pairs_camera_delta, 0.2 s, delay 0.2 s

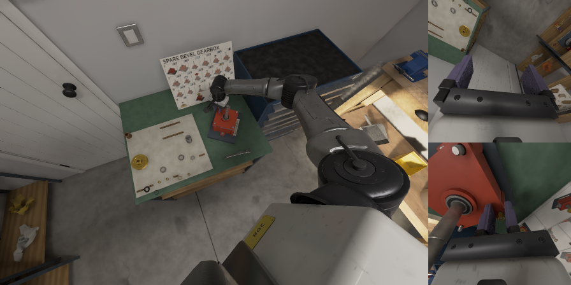R 24 -199 829, 0 37 93, -88 -45 18, 21. L -510 170 141, 0 37 93, -71 66 -26, 94. Base. Head -45 68. Camera 1627, 0 -37 -93

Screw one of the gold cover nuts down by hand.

R: position x=+7 y=-10 z=+4 grip=-1 | L: position x=+0 y=+0 z=+0 | base forward=+0 left=+0 turn_left=+0.0
